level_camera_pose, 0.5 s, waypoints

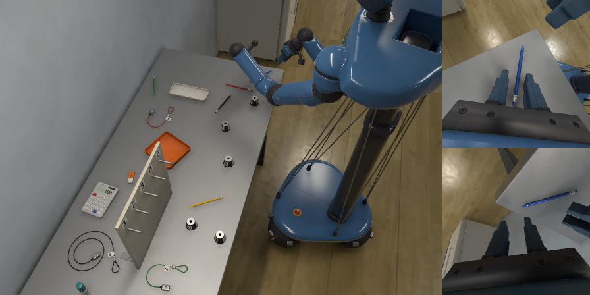R 286 1386 1600, -36 89 28, -81 -15 -57, 30. L 154 1410 1563, 48 81 34, 58 -1 -81, 30. Base. Camera 1476, -2 80 60, 100 2 0
R572847650464589528419485443030 L539852641548581534558499419030 B500500500

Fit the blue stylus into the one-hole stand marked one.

L544859642548581534558500418030
